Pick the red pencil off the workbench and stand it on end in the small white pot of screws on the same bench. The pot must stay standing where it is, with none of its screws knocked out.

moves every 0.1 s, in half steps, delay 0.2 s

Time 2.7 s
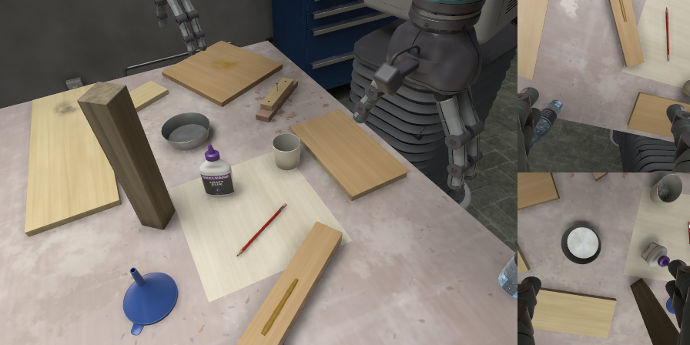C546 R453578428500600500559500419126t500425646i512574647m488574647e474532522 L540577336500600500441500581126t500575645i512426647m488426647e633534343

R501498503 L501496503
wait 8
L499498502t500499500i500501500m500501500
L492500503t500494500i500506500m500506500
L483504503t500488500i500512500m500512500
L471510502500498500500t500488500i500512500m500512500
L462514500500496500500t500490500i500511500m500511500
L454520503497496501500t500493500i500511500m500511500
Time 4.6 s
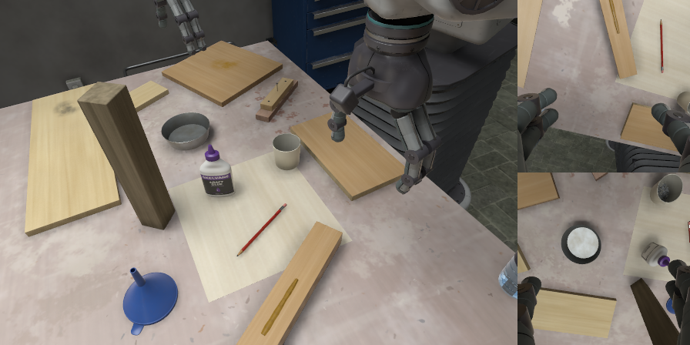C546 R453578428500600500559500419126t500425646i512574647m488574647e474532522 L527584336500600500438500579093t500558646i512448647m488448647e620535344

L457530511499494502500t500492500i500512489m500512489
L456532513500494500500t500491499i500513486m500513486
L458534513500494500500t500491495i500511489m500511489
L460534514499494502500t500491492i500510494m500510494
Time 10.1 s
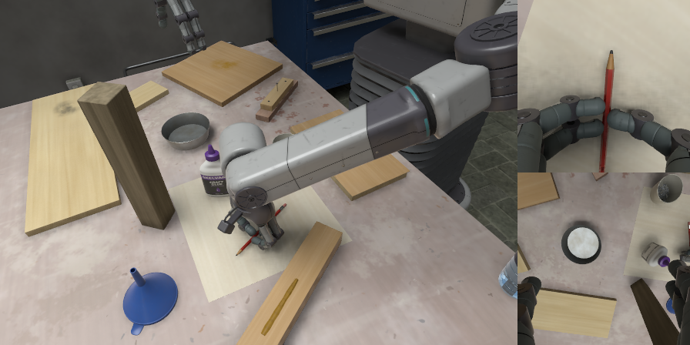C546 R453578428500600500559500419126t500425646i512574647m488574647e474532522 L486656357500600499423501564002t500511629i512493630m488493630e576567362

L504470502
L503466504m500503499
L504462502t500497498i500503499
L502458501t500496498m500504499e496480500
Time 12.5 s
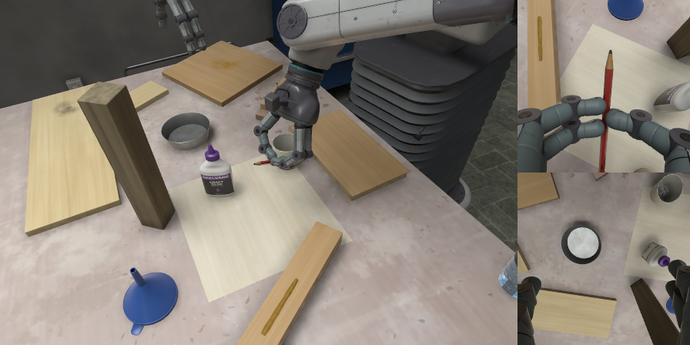C546 R453578428500600500559500419126t500425646i512574647m488574647e474532522 L499615372460583460428499569000t500510629i512494631m488494630e597530352

L514474555475504526500
L511476561475504526500
L508480562475504526500
L506484567475504526500
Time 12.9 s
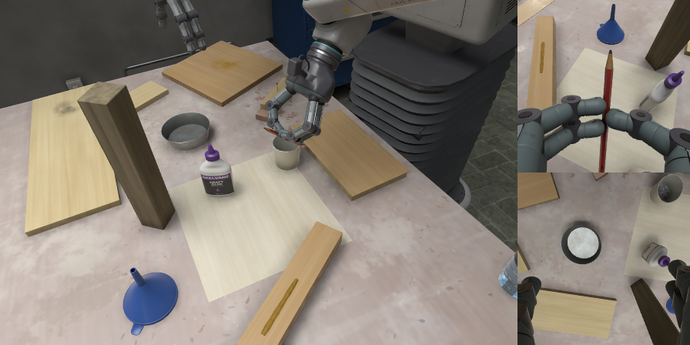C546 R453578428500600500559500419126t500425646i512574647m488574647e474532522 L502609384445565448431499572000t500510629i512494631m488494630e591525357

L502490570475504526500
L498496565479504521500
L493500557482504518500
L494506546487502514500
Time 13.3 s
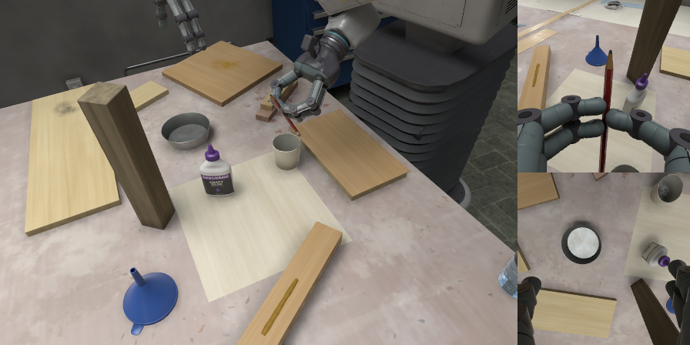C546 R453578428500600500559500419126t500425646i512574647m488574647e474533522 L503606398432543440433499575000t500510629i512494631m488494630e577526367

L495508533491500509500
L499504515496500505500
hold
L503498499
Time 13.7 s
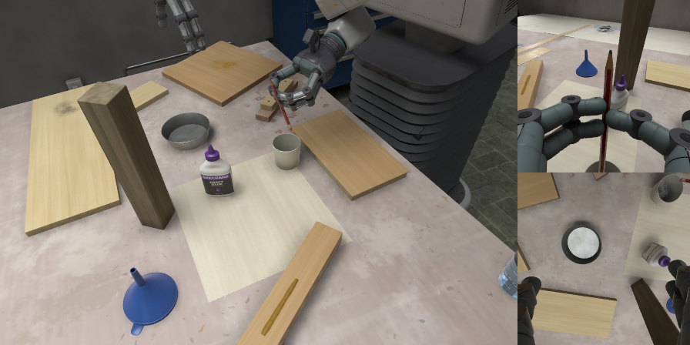C546 R453578428500600500559500419126t500425646i512574647m488574647e474533522 L501607406428531438434500575000t500510629i512494631m488494630e568529375

hold
hold
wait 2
L503498499
hold
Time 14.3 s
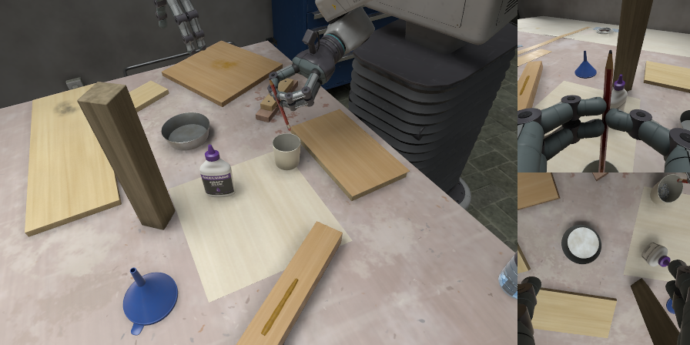C546 R453578428500600500559500419126t500425646i512574647m488574647e474533522 L501608406428531438435500576000t500510629i512494631m488494630e568529375

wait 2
L494506493496500503500t500496498i500503498m500503499e493500510
L488516488494500508500t500497498m500502499e482498525
L489530490490500513500i500502499e466504539
L497546496488500512500t500498498e455518554
L500550500487500514500m500501499e452526559
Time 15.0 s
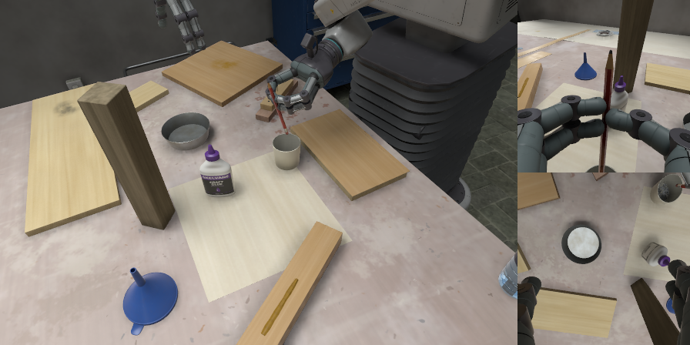C546 R453577428500600500559500419126t500425646i512574647m488574647e474532522 L499610405427526437435499576000t500510630i512494631m488493631e565529380

L505544503490500513500t500498499i500501499e462534548
L509546504494500508500m500501500
L504538500t500498499
L503534499
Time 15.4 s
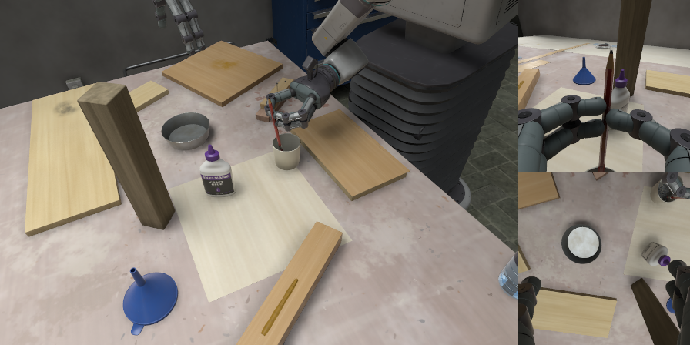C546 R453578428500600500559500419126t500425646i512574647m488574647e474532522 L499621405425515435435500576000t500511629i512494631m488493631e556536390

L501524498
L502516501
L502508501t500499499
L503502499i500501500m500501499
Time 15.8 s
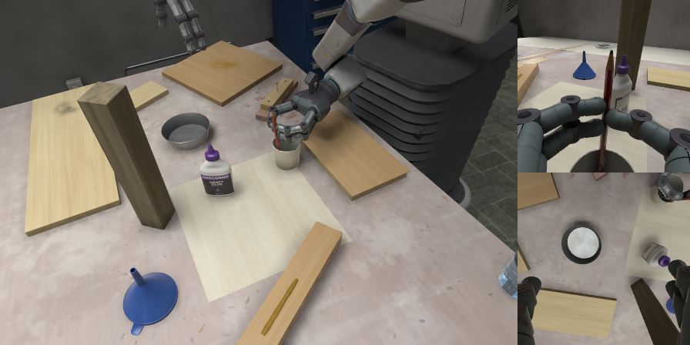C546 R453578428500600500559500419126t500425646i512574647m488574647e474532522 L499628405425514435435500576000t500511629i512493630m488493631e555541391

hold
hold
hold
Lt500499500
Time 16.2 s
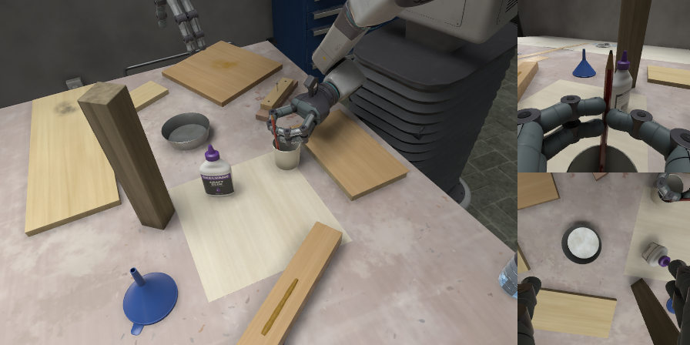C546 R453578428500600500559500419126t500425646i512574647m488574647e474532522 L499629405425514435435500576000t500511629i512493631m488493631e555542391

Lt500500501i500500499m500500501
Lt500501500i500499500m500499500
Lt500502500i500498500m500498500
Lt500503499i500497500m500497499
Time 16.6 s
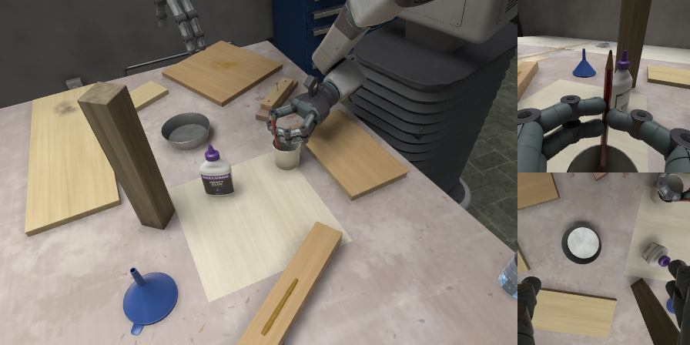C546 R453578428500600500559500419126t500425646i512574647m488574647e474532522 L499629405425514435435500576001t500511630i512493631m488493631e555542391

Lt500505500i500493500m500493500
Lt500508500i500489500m500490500
Lt500506500i500491500m500491500
hold
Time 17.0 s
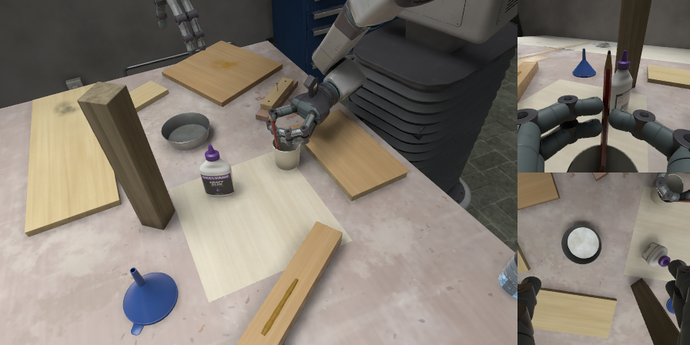C546 R453578428500600500559500419126t500425646i512574647m488574647e474532522 L499629405425514435435500576009t500515630i512489631m488489631e555542391

hold
hold
hold
L507496503t500504500i500496500m500496500
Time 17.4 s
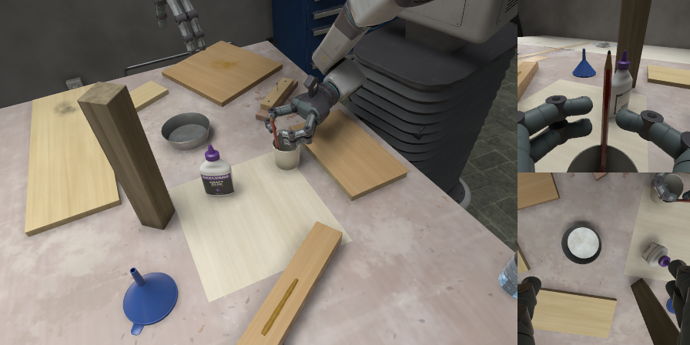C546 R453578428500600500559500419126t500425646i512574647m488574647e474532522 L499629405425514435435500576021t500520629i512482631m488482631e555542391

L515494511t500510502i500490500m500490500
L524488520t500514503i500485503m500485503
L532482526t500513504i500486505m500486505
L536472531
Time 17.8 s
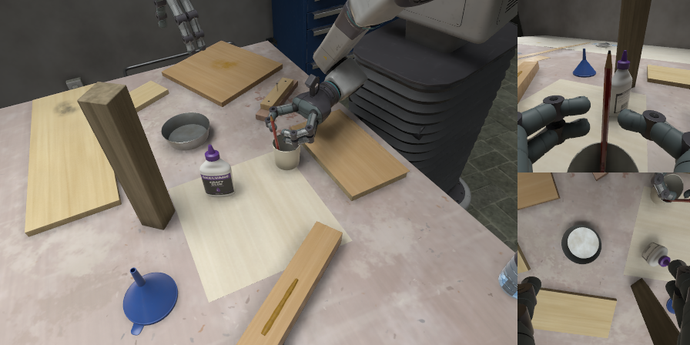C546 R453578428500600500559500419126t500425646i512574647m488574647e474532522 L500628406425514435435500576032t500526630i512476631m488476631e555542392

L537460533t500504502e498478513
L535454530e498460523
L529454523t500501501e501456527
L521458517
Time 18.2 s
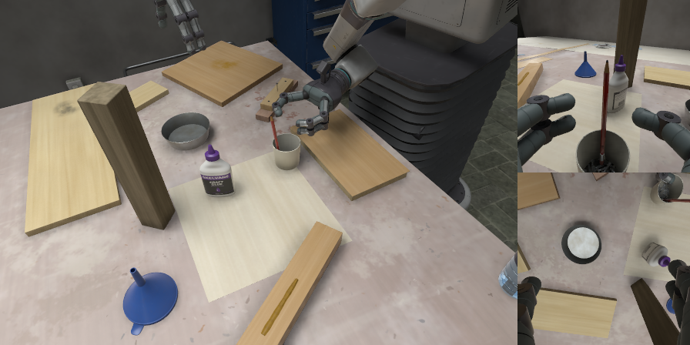C546 R453578428500600500559500419126t500425646i512574647m488574647e474532522 L508622413425514436435500576054t500536634i512465636m488465635e554536395

L516468512
L511480505
L505488503
hold
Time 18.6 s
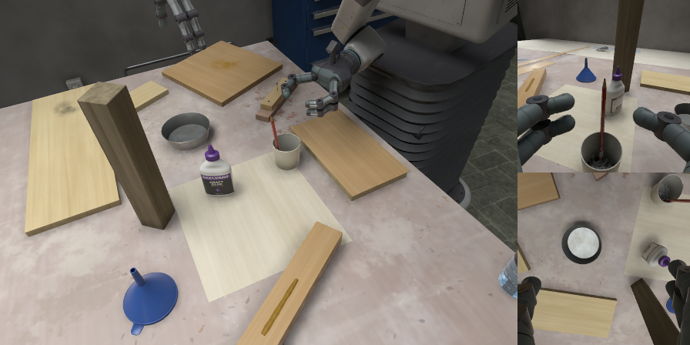C546 R453578428500600500559500419126t500425646i512574647m488574647e474532522 L512614416425514436435500576055t500537635i512465636m488465636e555531397

hold
hold
hold
hold
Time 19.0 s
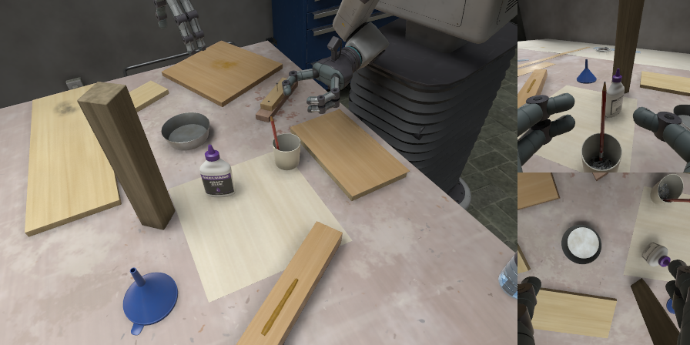C546 R453578428500600500559500419126t500425646i512574647m488574647e474532522 L512614416425514435435500576055t500537635i512465636m488465636e555531397

hold
hold
hold
hold
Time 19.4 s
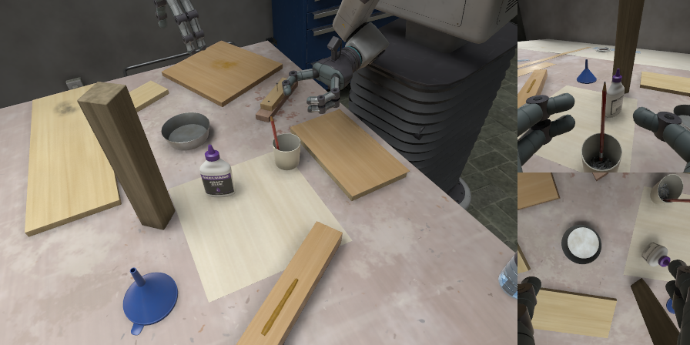C546 R453578428500600500559500419126t500425646i512574647m488574647e474532522 L512614416425514435435500576055t500537635i512465636m488465636e555531397

hold
hold
hold
hold
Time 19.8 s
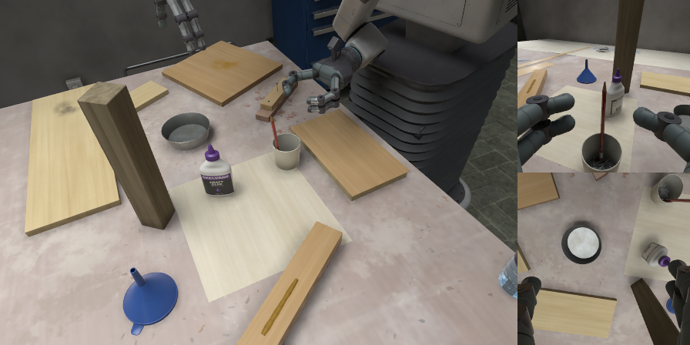C546 R453578428500600500559500419126t500425646i512574647m488574647e474532522 L512614416425514435435500576055t500537635i512465636m488465636e555531397

hold
hold
hold
hold
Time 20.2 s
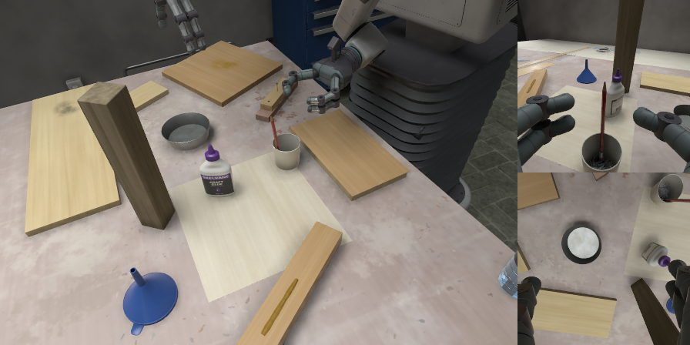C546 R453578428500600500559500419126t500425646i512574647m488574647e474532522 L512614416425514435435500576055t500537635i512465636m488465636e555531397

done
